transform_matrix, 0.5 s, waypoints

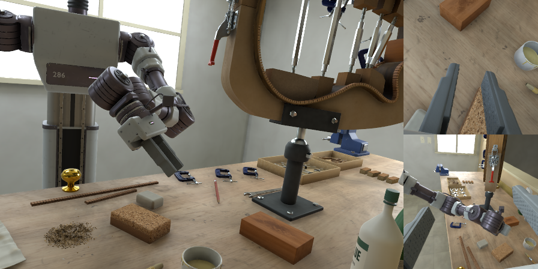R 435 -187 477, 6 100 -7, 94 -3 34, 104. L 662 159 117, 50 54 -67, 73 -68 0, 29. Camera 1219 -80 326, -87 45 -20, 43 89 12
right matrix: -0.339 0.939 0.057 0.435 0.084 -0.030 0.996 -0.187 0.937 0.342 -0.069 0.477; gripper: 0.104
left matrix: 0.459 0.733 0.503 0.662 0.490 -0.681 0.545 0.159 0.741 -0.003 -0.671 0.117; gripper: 0.029

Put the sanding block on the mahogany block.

right matrix: -0.340 0.939 0.057 0.435 0.085 -0.030 0.996 -0.188 0.937 0.343 -0.070 0.477
left matrix: 0.568 0.534 0.626 0.661 0.359 -0.846 0.396 0.086 0.741 0.000 -0.672 0.090; gripper: 0.092
